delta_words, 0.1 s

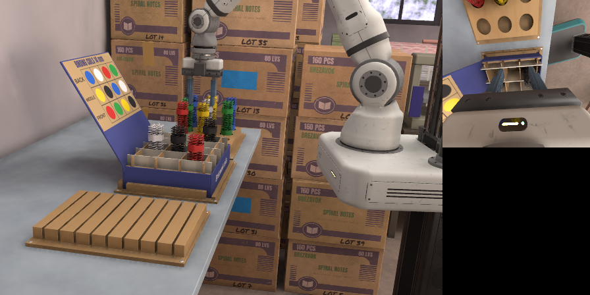R -46 266 1390, 0 100 -1, 99 0 -17, 53. Base. Camera 447, 1 28 96, 100 -4 0

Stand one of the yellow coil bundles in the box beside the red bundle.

R away 55 tipaway 0 B500500500
